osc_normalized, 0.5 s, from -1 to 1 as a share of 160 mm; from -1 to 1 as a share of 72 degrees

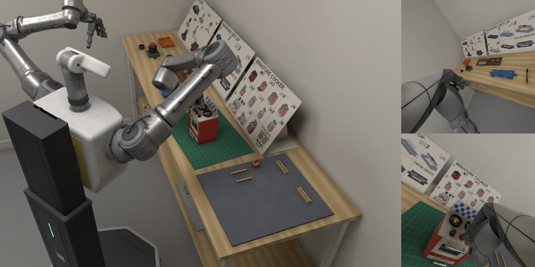R 548 -119 166, 14 -11 -98, 74 -65 18, 0, tips 22 47 87, 19 49 133, 6 47 80, -11 44 71. L 463 381 379, 0 0 -100, -95 -32 0, 104, tips 9 10 133, 25 -112 135, 6 -113 135, -11 -113 131. Base. Camera -575 -926 1148, 64 44 -63, 59 -81 3

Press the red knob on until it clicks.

[0.015, 0.022, 0.112, 0.000, 0.000, 0.000, 1.00, 0.000, 0.000, 0.000, -0.007, 0.029, 0.009, 0.000, 0.000, 0.000, 0.000, 0.000, 0.000, 0.009, -0.002, -0.003, 0.000, 0.000, 0.000, -1.00, 0.000, 0.000, 0.000, 0.000, 0.000, 0.000, 0.000, 0.000, 0.000, 0.000, 0.000, 0.000, 0.000, 0.000, 0.000]
